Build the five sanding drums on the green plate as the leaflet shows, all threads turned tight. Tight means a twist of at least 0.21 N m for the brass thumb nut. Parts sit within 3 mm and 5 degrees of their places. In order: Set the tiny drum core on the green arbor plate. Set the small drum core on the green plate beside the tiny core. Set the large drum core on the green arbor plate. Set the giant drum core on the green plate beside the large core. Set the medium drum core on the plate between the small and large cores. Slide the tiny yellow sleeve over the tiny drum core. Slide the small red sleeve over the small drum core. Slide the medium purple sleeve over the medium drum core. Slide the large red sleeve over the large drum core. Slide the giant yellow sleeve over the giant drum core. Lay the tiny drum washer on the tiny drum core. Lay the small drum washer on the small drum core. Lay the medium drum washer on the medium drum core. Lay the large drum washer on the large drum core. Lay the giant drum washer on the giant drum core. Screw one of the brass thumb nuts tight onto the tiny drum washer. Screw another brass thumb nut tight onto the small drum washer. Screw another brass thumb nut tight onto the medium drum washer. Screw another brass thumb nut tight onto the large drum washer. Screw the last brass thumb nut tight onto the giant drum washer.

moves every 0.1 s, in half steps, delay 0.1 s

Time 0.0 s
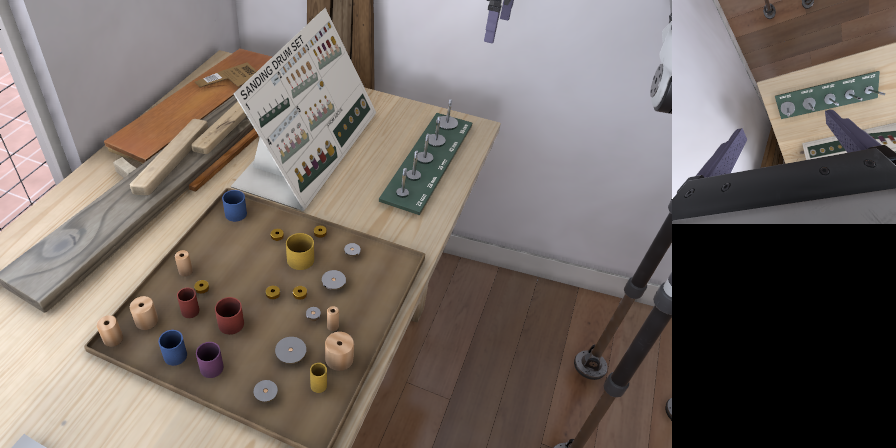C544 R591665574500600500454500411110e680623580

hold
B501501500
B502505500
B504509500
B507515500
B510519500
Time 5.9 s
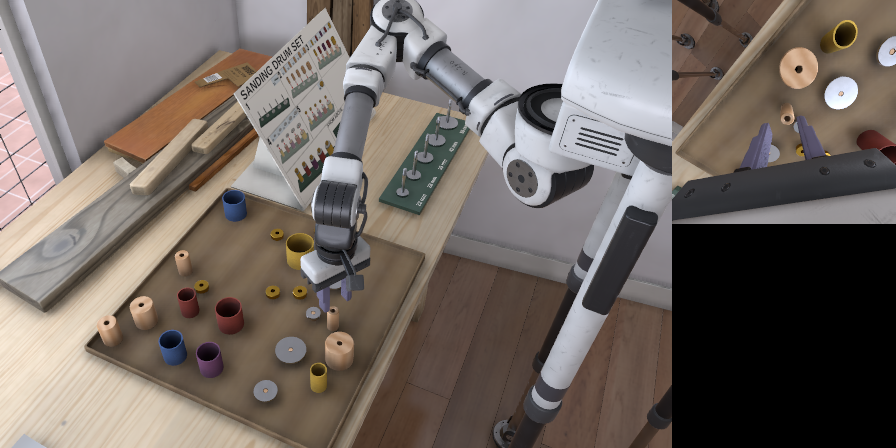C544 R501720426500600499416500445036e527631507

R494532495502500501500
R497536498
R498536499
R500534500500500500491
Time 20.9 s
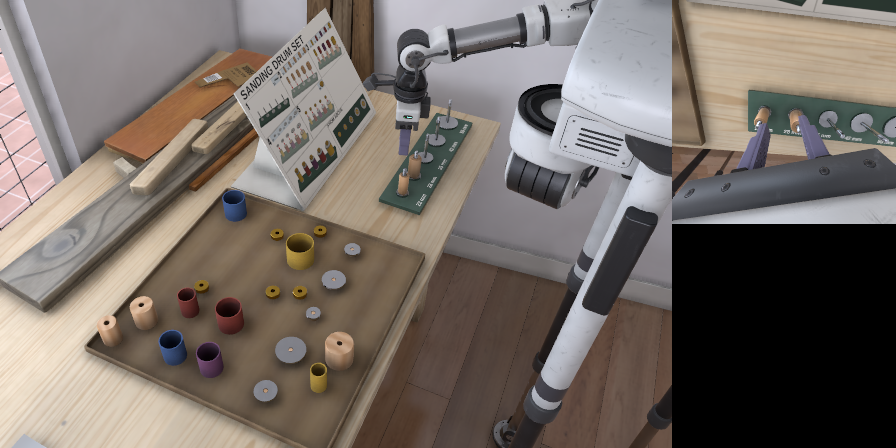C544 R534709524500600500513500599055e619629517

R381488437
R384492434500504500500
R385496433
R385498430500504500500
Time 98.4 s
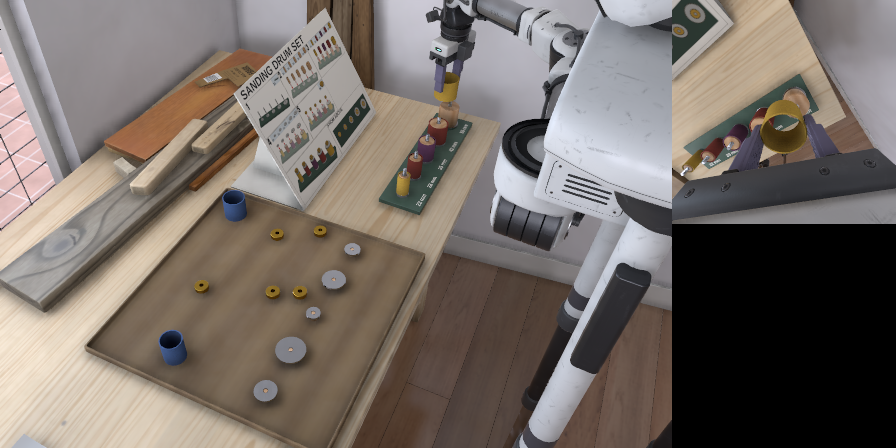C544 R573705581501600499572500569054e606641498

R513520513
hold
R500500500
hold
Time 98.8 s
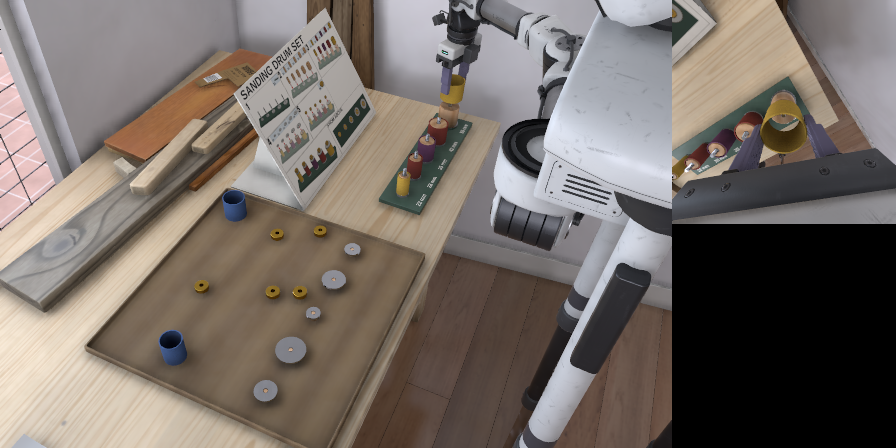C544 R575708583501600500572499570054e605643498

R500502500
R498520499
R500536497
R500536497
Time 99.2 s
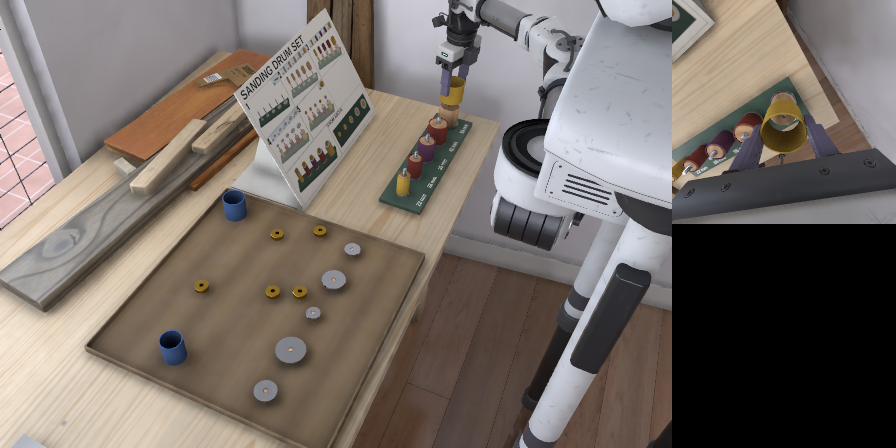C544 R575712583501600500572499570054e606645499

R500526500
R499528502
R500536500
R500544500
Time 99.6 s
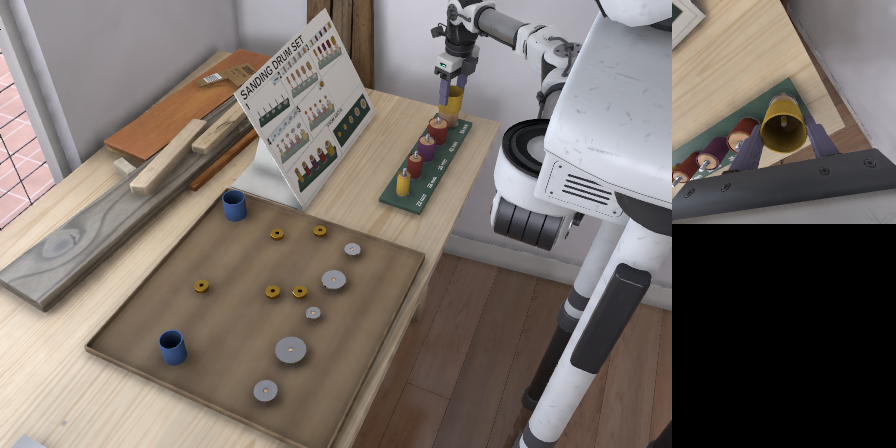C544 R575718583501600500572499570054e606648499

R500546500
R500540500
R500528500
R500514500
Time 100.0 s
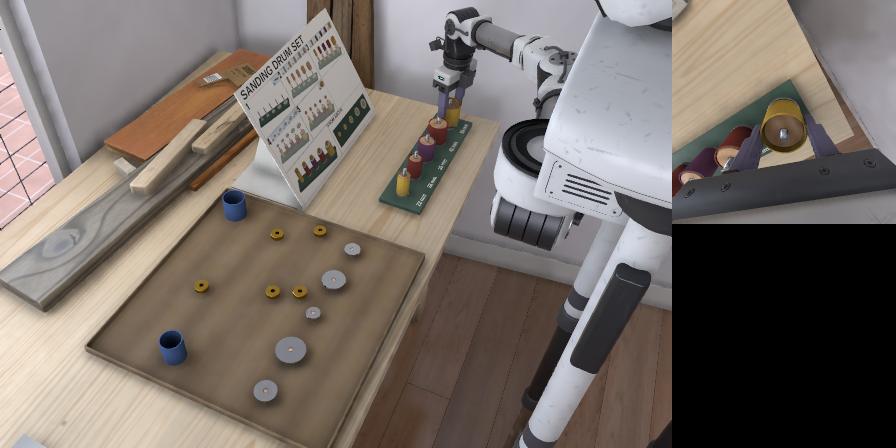C544 R575726583501600500572499570054e605652499

hold
hold
R500500500499500502513
hold
hold
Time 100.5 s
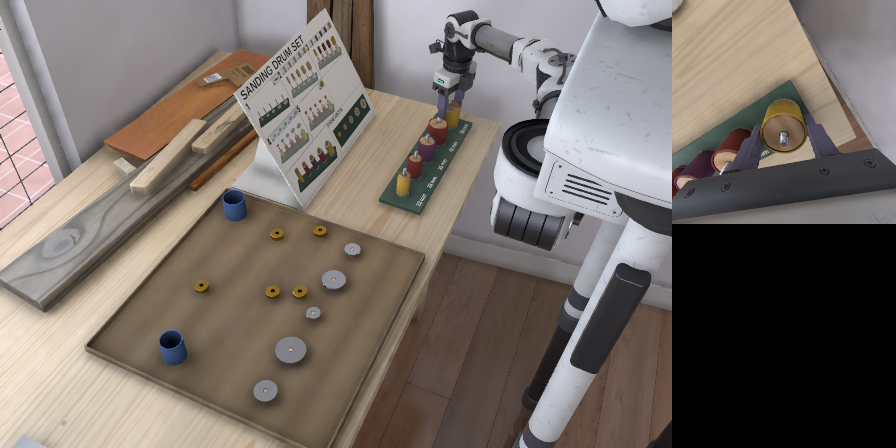C544 R575726583501600499572500570054e605652499

hold
hold
hold
R500486500
R500462500
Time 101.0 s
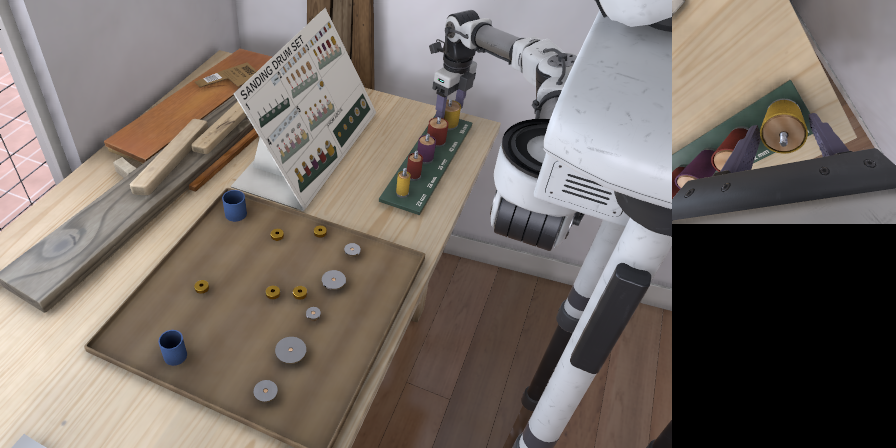C544 R575726583501600499572500570067e605652499

R495430491
R484408472
R469410442500496500474
R451434410500494500500
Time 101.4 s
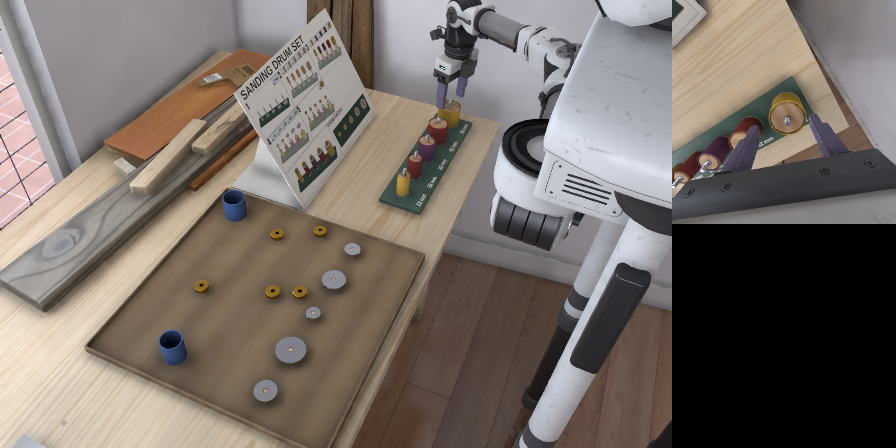C544 R574714580501600500572500570067e608645498

R440464389500492500500
R434482380500490500500
R432490376497488500500
R432496376497488500500
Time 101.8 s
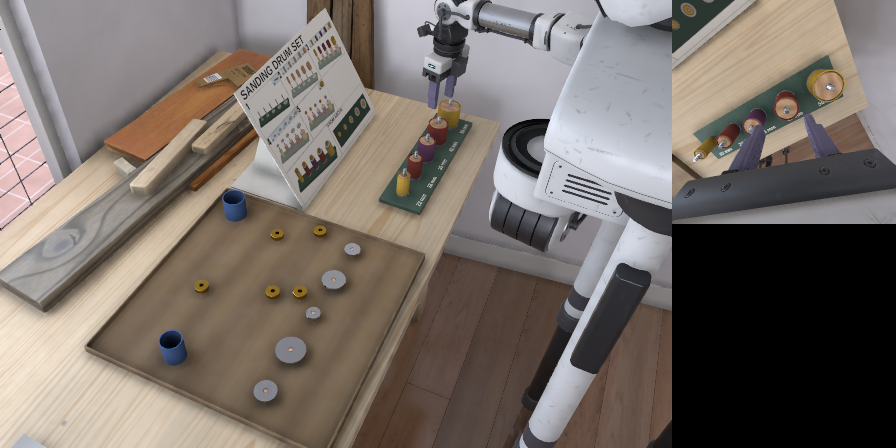C544 R563705560501600501568499573048e619635490

R432502376499488502500e521488483
R432506376499486502500
R431510377499486502500
R431512377497486500500
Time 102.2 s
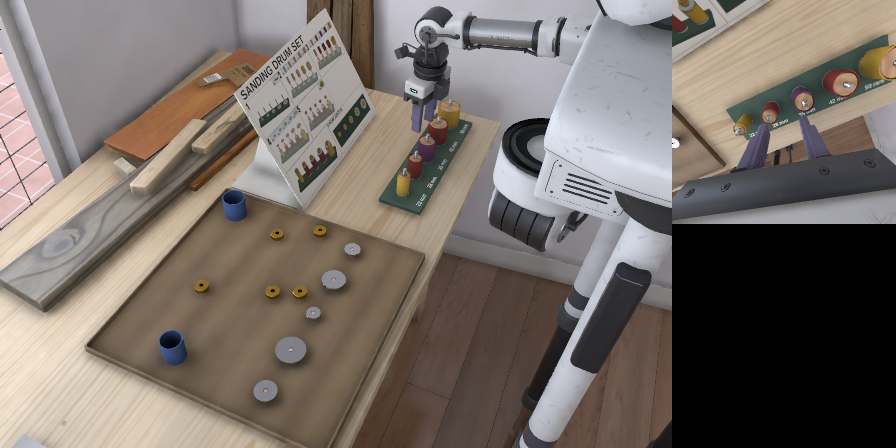C544 R548705532501600501560499580041e623630486

R431514377497486500500
R431514377499484502500
R433516378499484502500
R433518378499484502500
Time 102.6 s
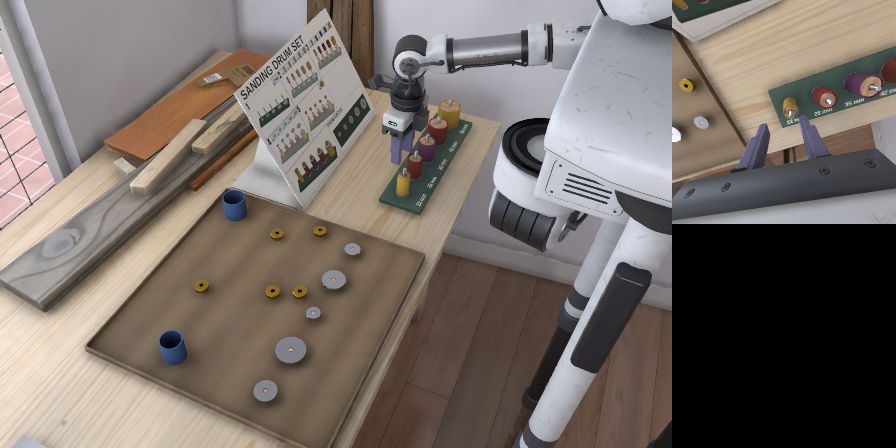C544 R534707508501600501552499586041e618629489

R433520378500486500500
R434520380500486500500
R434522380497486500500e414514542
R436524381497486500500e401522542
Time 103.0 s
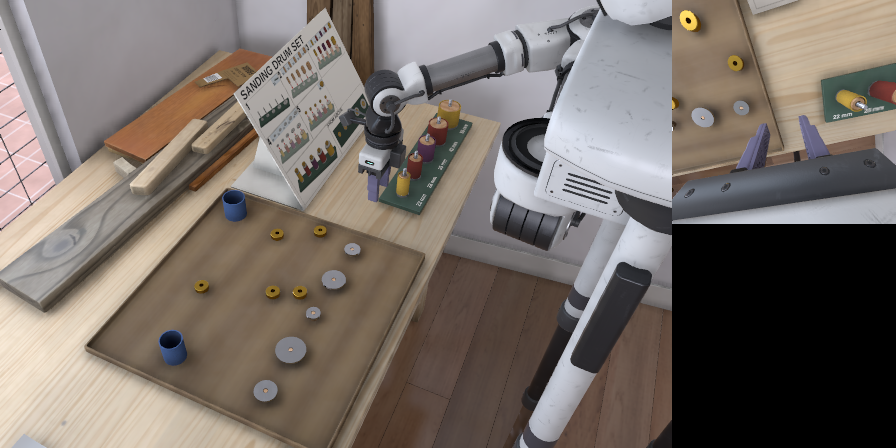C544 R520711483501600501543499590041e603629497

R436528381500486500500
R436528381500486500500
R436530381499488502500
R436532381499490502500
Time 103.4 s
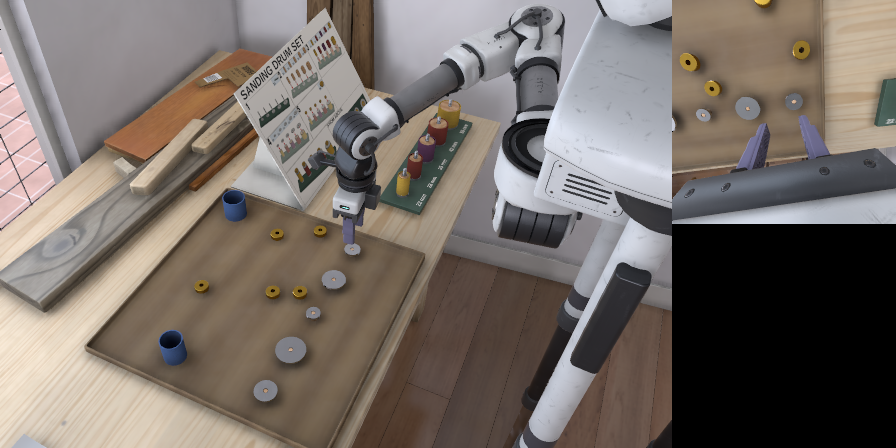C544 R507717459501600501534499594041e577633503

R438536385500490500500
R440540392500492500500
R452542412499494502500
R467538438499496502500
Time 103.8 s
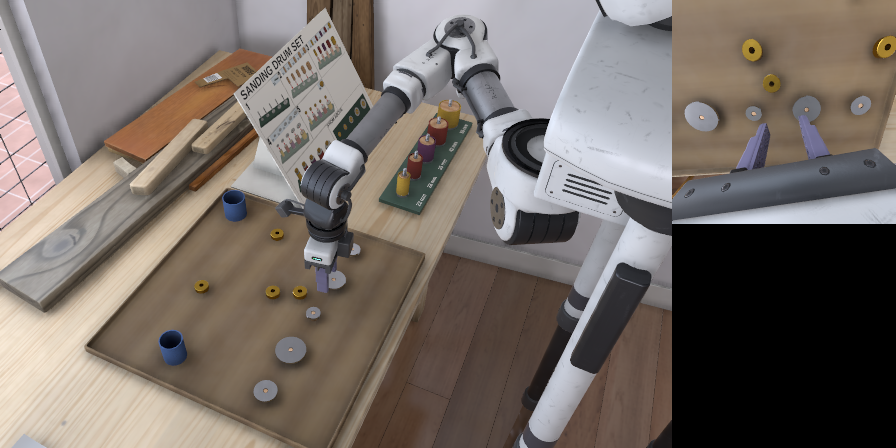C544 R494725436501600501528499596041e547640501

R482528468
hold
R498504499
hold
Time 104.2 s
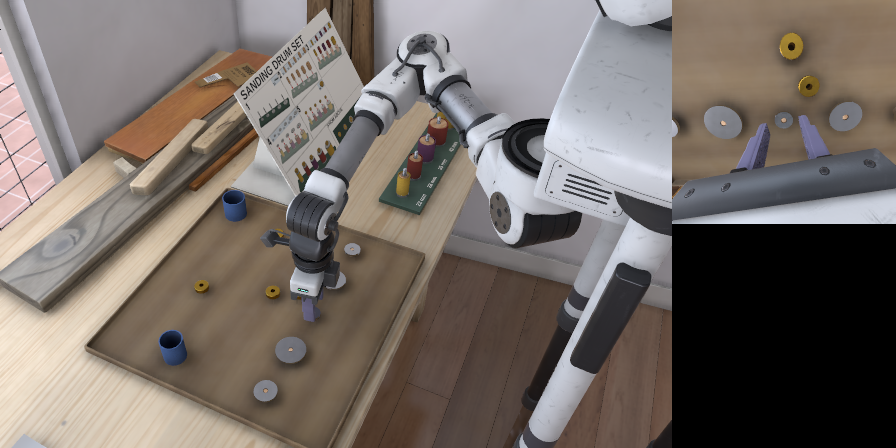C544 R491730430500600501527499596041e541643499

hold
R500516500
R499530502500500500490
R499526502
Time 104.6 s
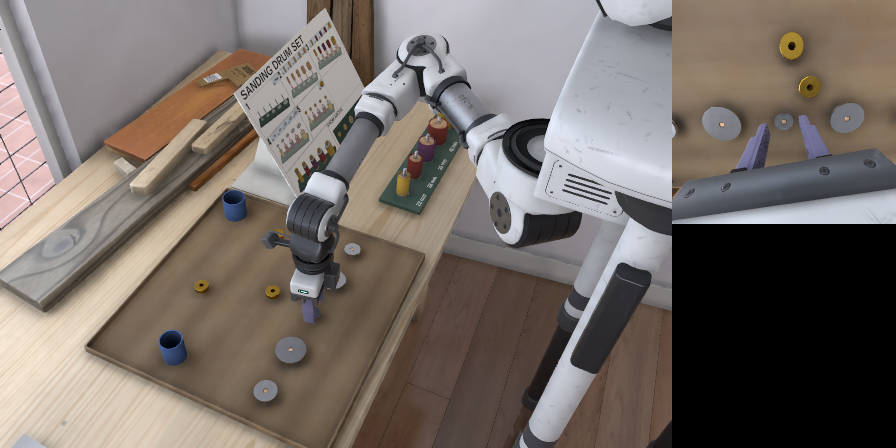C544 R491733430500600501527499596041e540645499

R500512500500500500460
R500502500500500500460
R500502500500500500467
hold
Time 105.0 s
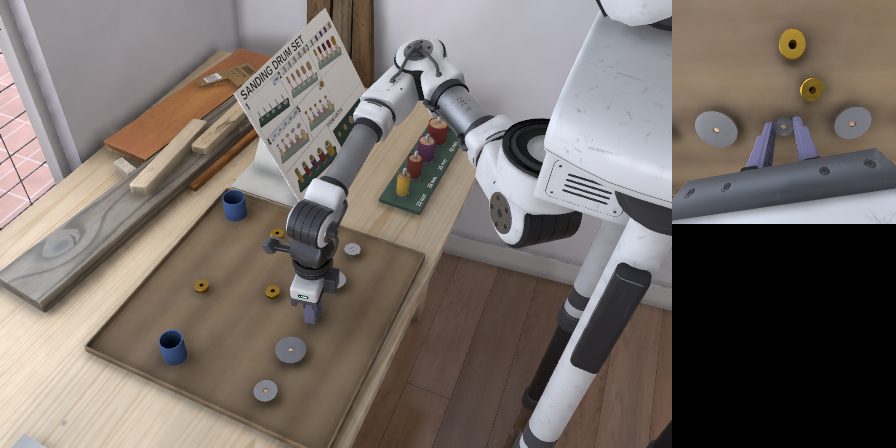C544 R491734430500600501526499596025e540646499

R502496501
R503476505
R509452515
R525434545e574458520
R545432579e620452523
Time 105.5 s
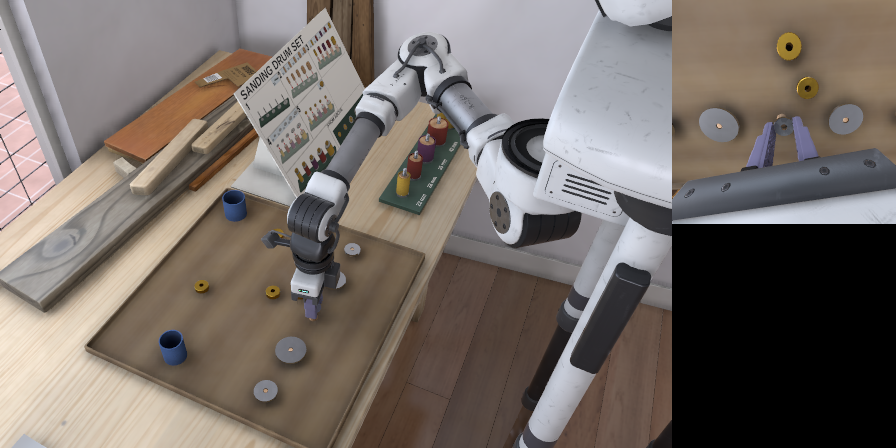C544 R492729431500600501526499596025e543643500

R559440603e650452519
R565452612e659458505
R567462616e659466492
R568470617e653476480
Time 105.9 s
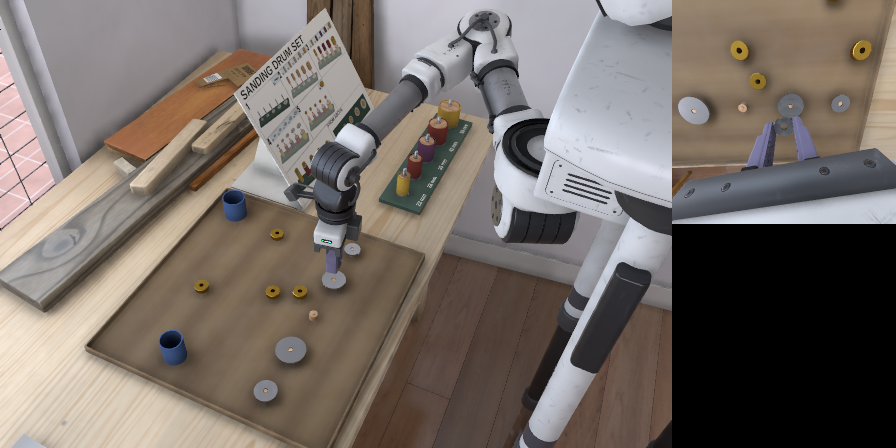C544 R504716453500600501527500596025e579632503

R568474620
R567476622
R568482620
R568486620
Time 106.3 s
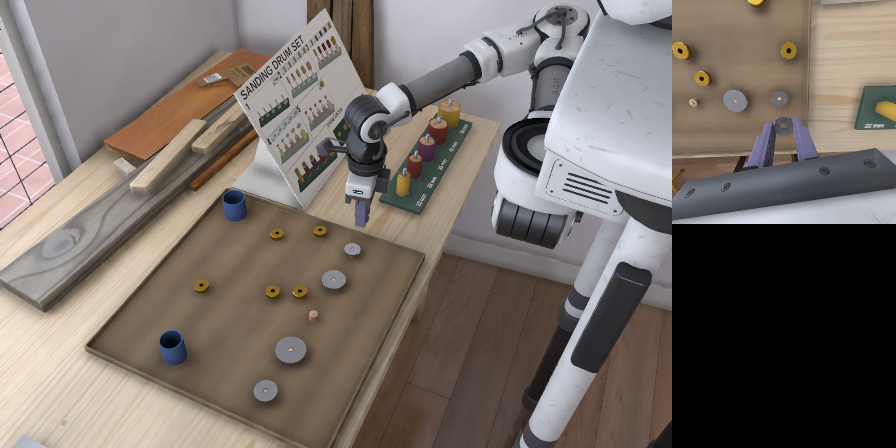C544 R516711474500600500527500596025e600629498

R570492621
R570496621
R567506616
R561516607
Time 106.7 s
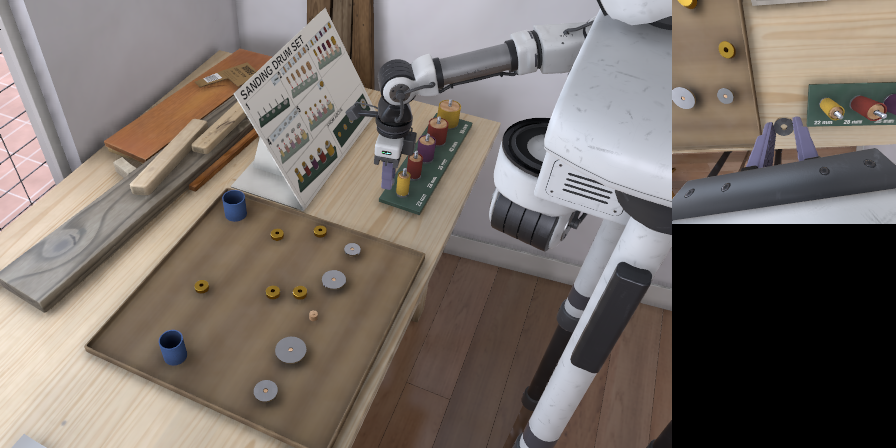C544 R533709502500600500527500596025e620630488

R543528577
R525532543
R508522516
hold
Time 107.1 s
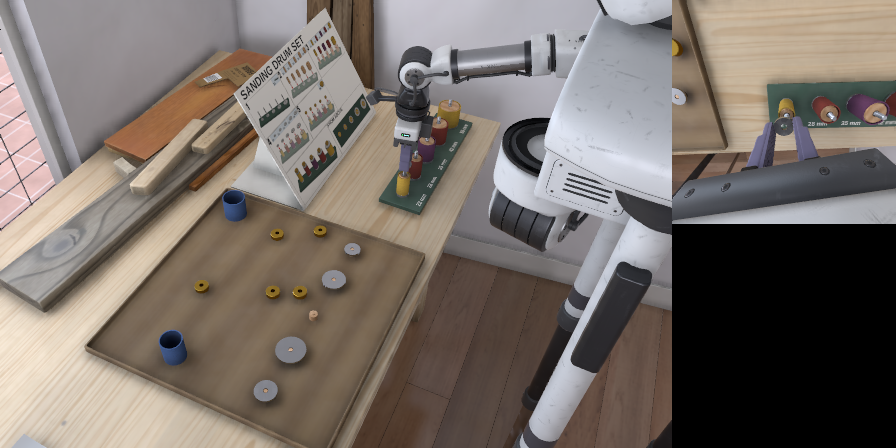C544 R540714515500600500527500596025e623633487

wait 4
R498500499
hold
hold
hold
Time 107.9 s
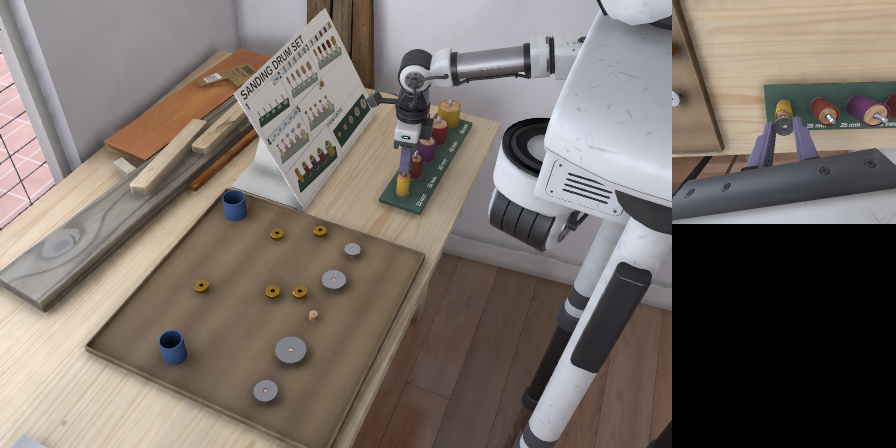C544 R540715515501600500527500596025e623634488

R500504500
R500508500
R500512500e498514503
R499516502
R500524500
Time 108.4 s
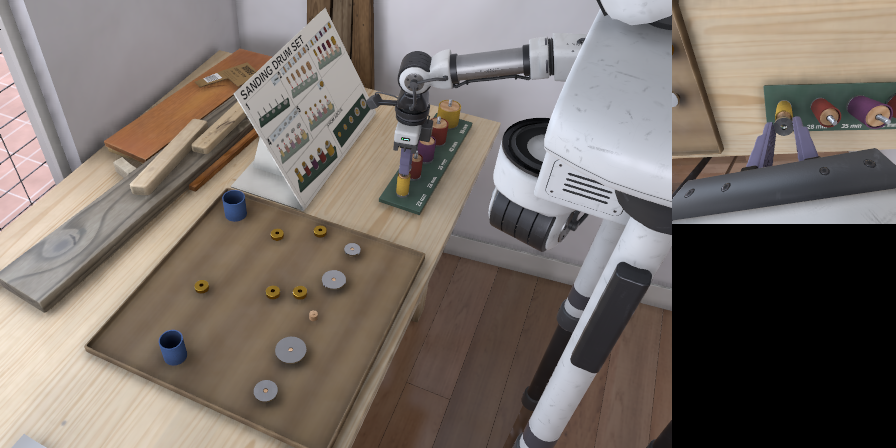C544 R540717515501600500527500596025e623636488

R500528500
R500520500
hold
hold
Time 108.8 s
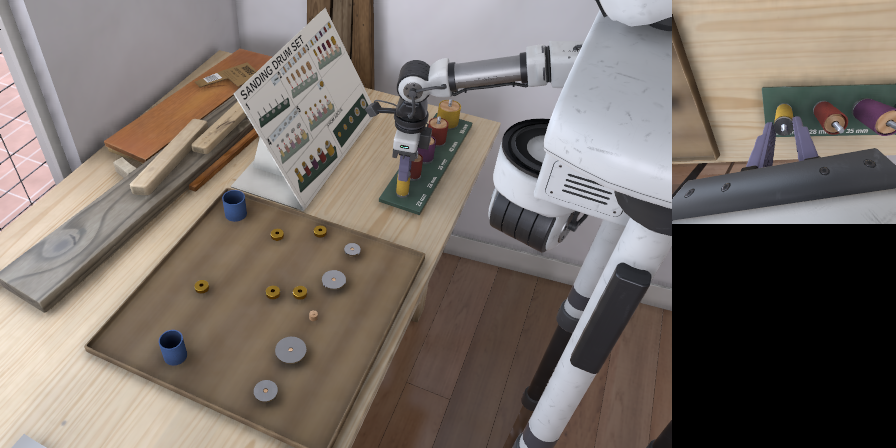C544 R540721515501600500527500596025e623638489

hold
hold
R500502500501500498514
hold
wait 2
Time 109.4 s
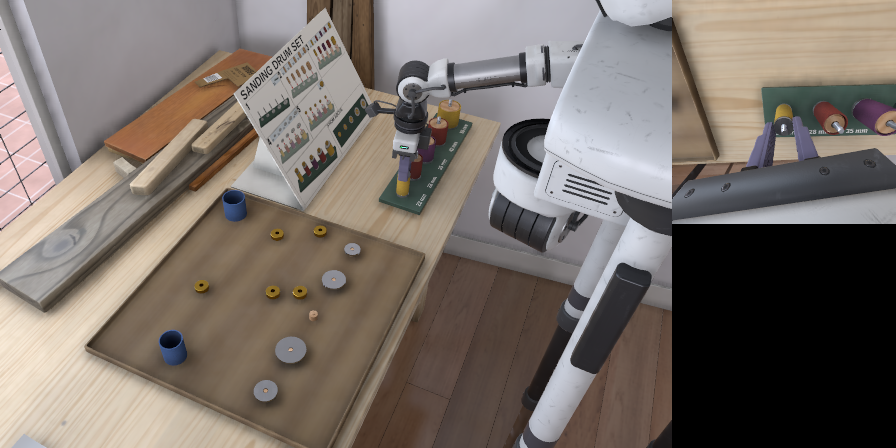C544 R540721515501600501527499596029e622637489

R500500500
hold
R498486496
R496462492
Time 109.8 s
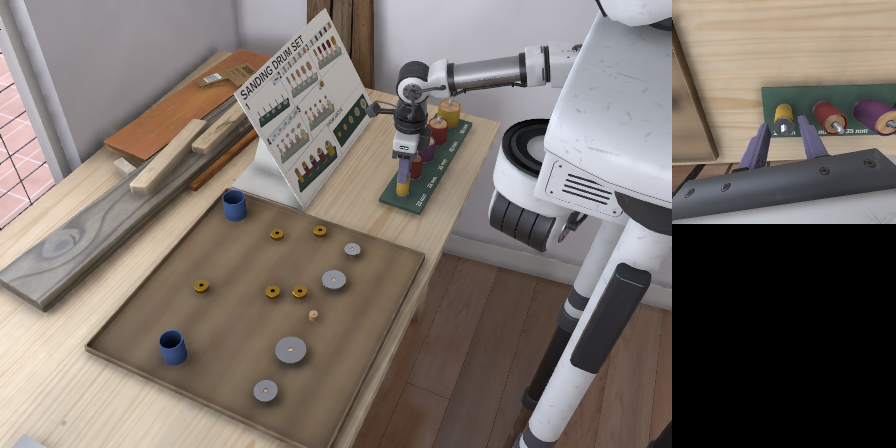C544 R540721515501600501527499596039e622637489

R481444470500502500500
R455444434499506502500
R434462402498510499508
R424488387498514499500
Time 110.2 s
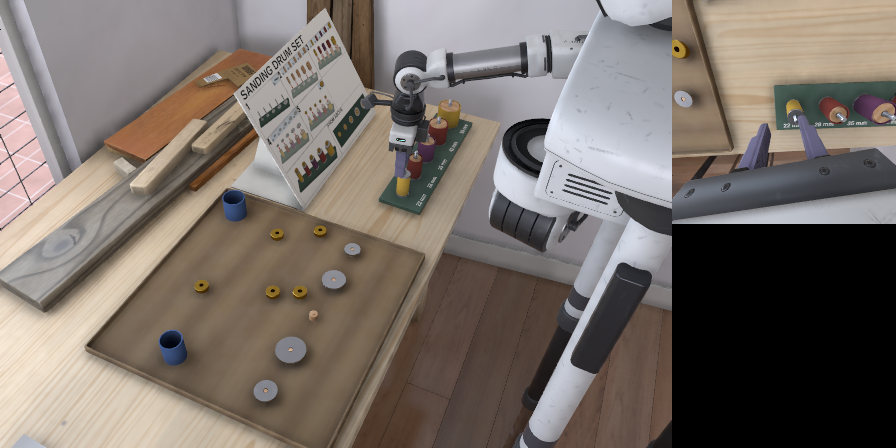C544 R534711506501600501529499596039e619630490

R422512383500516500500
R423532384499516502500
R432552393500514500500e405530547
R437570405499514502500
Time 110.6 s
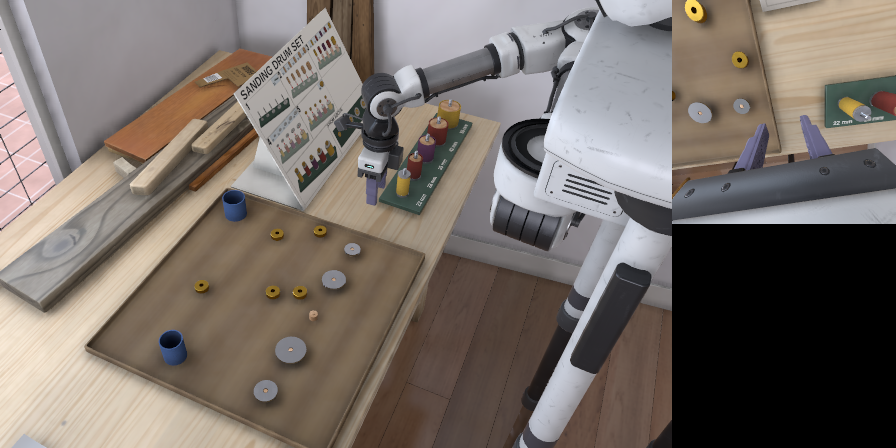C544 R519714483501600501539499592047e601632498

R453574430499510502500
R474566459499506502500
R490544484
R498520496500502500500
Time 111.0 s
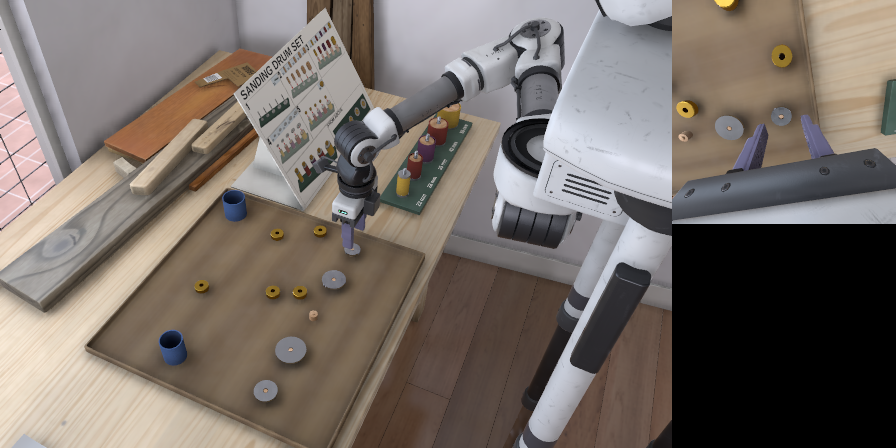C544 R511728471501600501545499590047e589640503

R500504500
hold
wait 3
R502500501
hold
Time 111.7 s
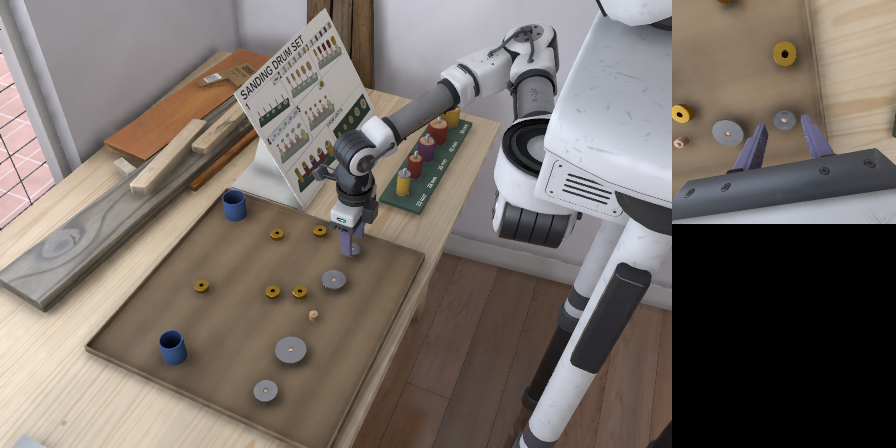C544 R510729471501600501545499589047e588640503

hold
hold
R499516502
R499530502500500500491
R500528500
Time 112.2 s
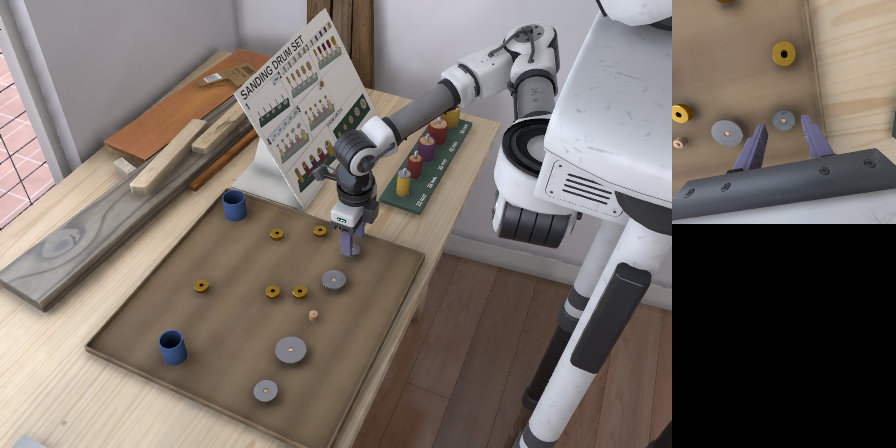C544 R511731471501600501545499589047e588642503

R500512500500500500460
R500502500500500500462
hold
hold
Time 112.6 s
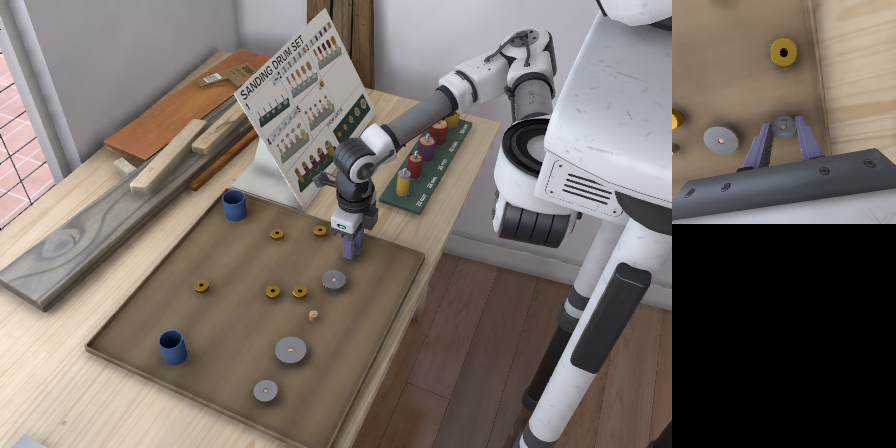C544 R511734471501600500545499589032e588643504

R500496500
R500478503
R505458509
R521438532
R537430557
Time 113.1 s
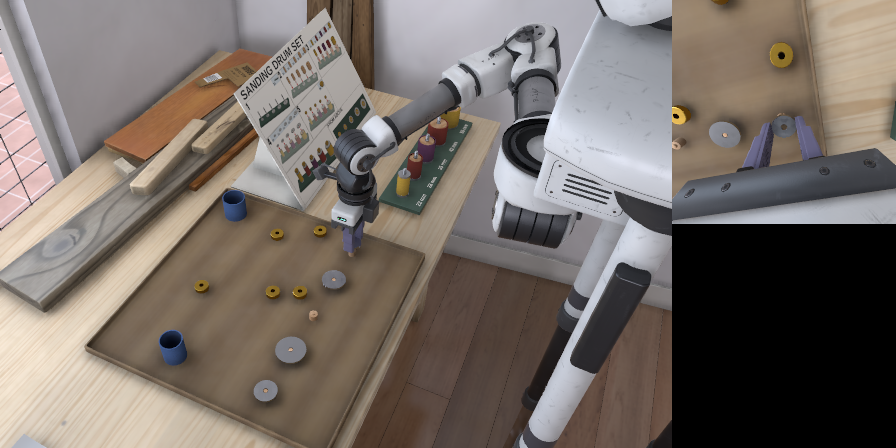C544 R512727473501600501545499589032e592638502

R549434580
R558444591
R562456599
R562464602e575492463
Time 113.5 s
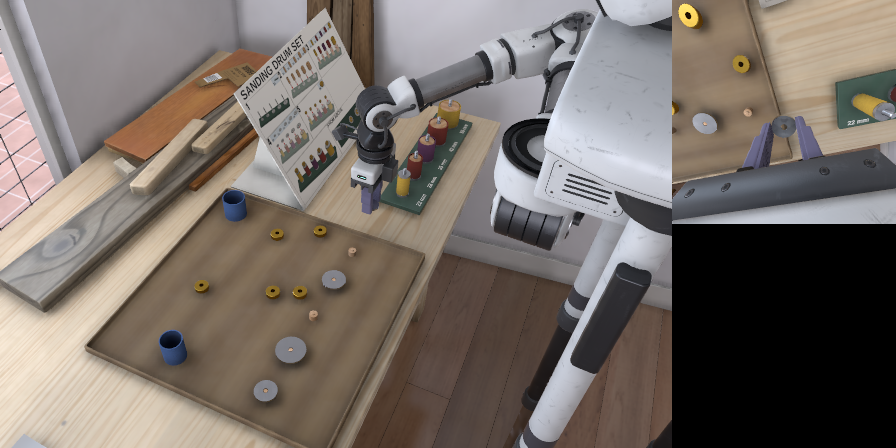C544 R523715491501600500545500589032e609630494

R564472603e563498465
R566478603
R565484605
R565492605
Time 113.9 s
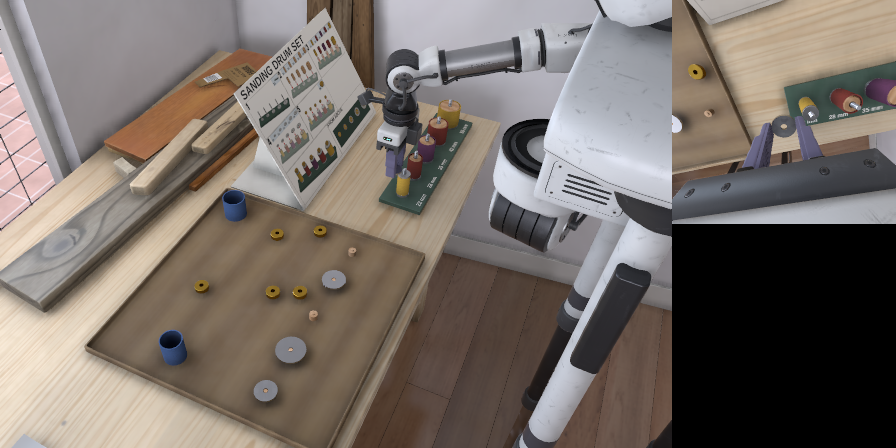C544 R535710509501600500545500589032e619630489

R562504599
R555516589
R537528560
R521532532
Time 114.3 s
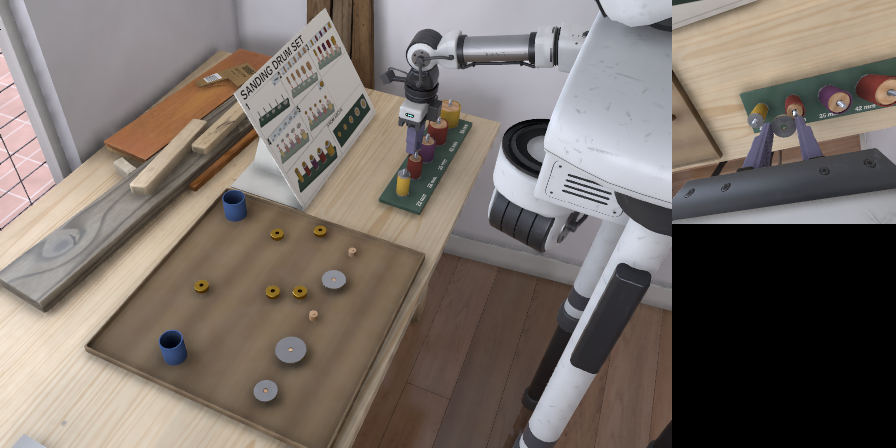C544 R548712529501600499545500589032e624633487

R507522511
hold
hold
hold
R498502499
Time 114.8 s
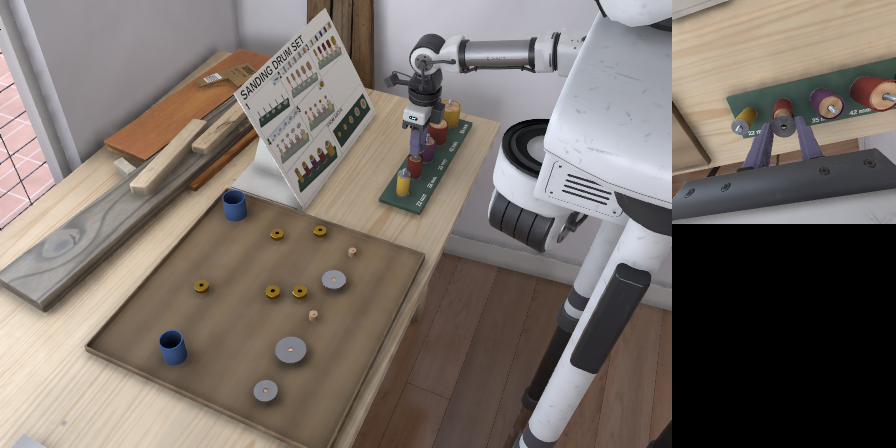C544 R549715531501600500545499589032e624635487

R498506499
R500512500
R500516500
R500524500
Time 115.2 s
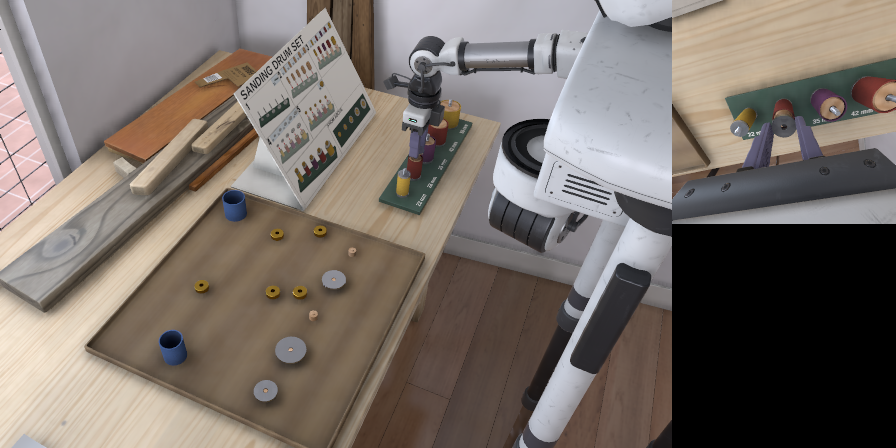C544 R549717531501600500545500589032e624636487

R500528500
R500520500
hold
hold
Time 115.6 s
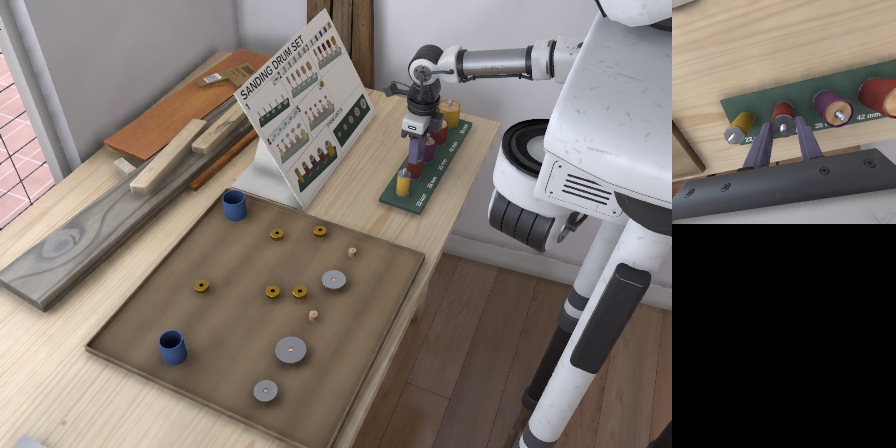C544 R549721531501600500545499589032e623638488

R499500502500500500513
hold
hold
hold
R500496497
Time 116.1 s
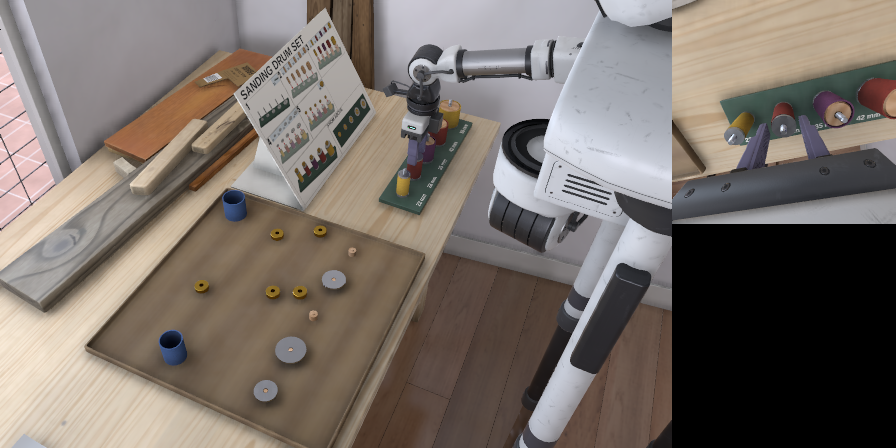C544 R548721531501600500545500589045e623638488

R498478493
R493456487
R476442456500496500500
R459444422500492500509
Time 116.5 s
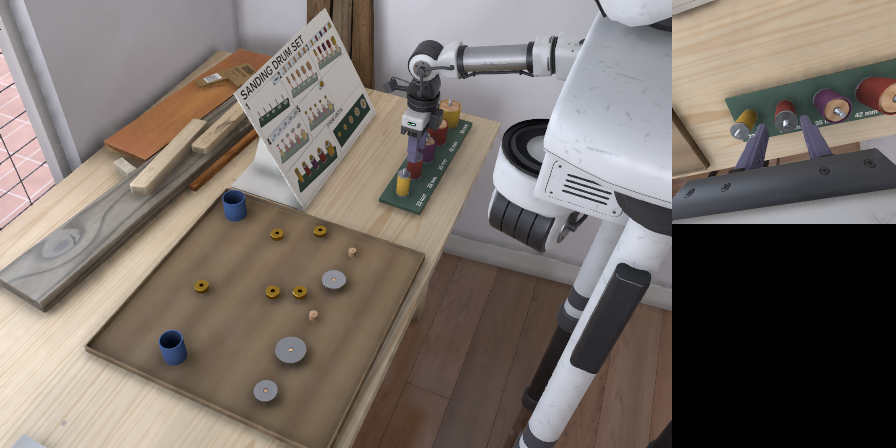C544 R547715529501600500545499589045e624633487

R446458397500490500500
R440472389500488500500
R436486384500486500500e472488516
R437494382499484502500e463494522
